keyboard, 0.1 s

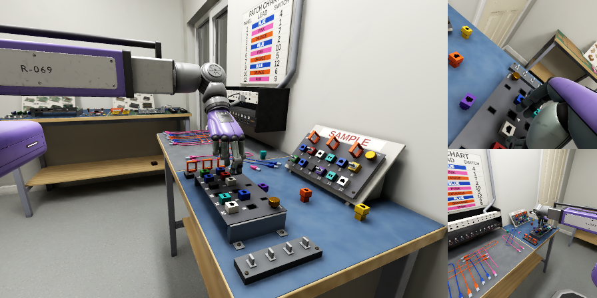R 22 189 486, 0 100 1, 38 0 -93, 38, tips 15 21 122, 24 74 123, 6 74 123, -8 31 78, -18 32 70. Base. Camera 285, 0 29 96, 100 -2 0

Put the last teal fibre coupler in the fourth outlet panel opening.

> w1 B 1 15 0.0
